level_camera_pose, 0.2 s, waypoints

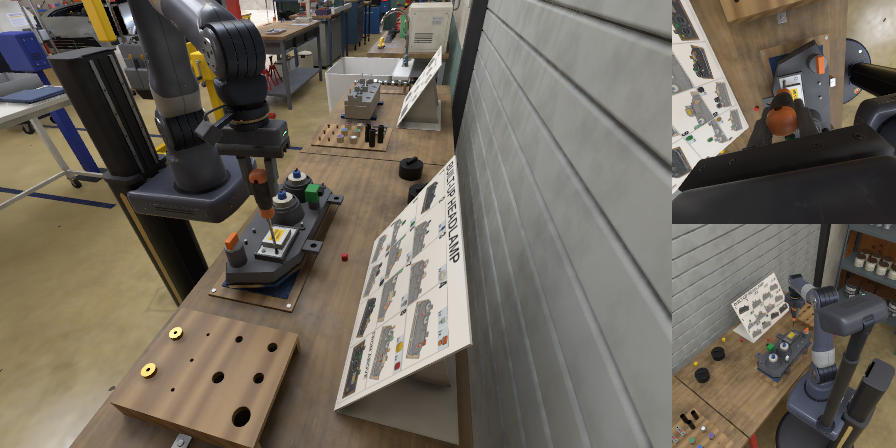R -144 303 490, 0 100 0, -98 0 18, 32. Base. Camera 1417, -2 63 78, 100 3 0
R464576372500600500402500518032 B500500500

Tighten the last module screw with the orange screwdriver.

R464576372501600500423501564000
